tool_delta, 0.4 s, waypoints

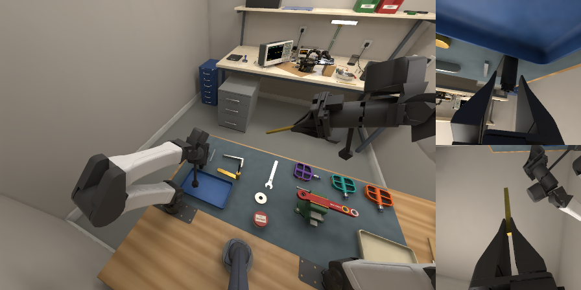R 230 292 338, -70 47 53, -47 26 -85, 7. L -85 603 444, 12 78 62, -98 0 19, 34. Camera 643, 0 73 68, 100 0 0

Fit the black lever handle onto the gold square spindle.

R500500500500500500493 L497498501501499500496
